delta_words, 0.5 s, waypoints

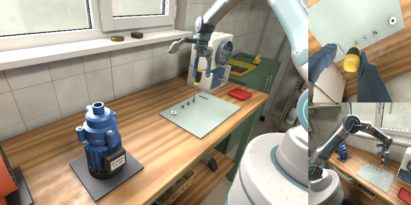R 235 362 936, -4 100 -2, -100 -4 2, 54. Base. Camera 539, 2 50 86, 100 -3 0

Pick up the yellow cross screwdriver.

R right 0 close 53 B500500500
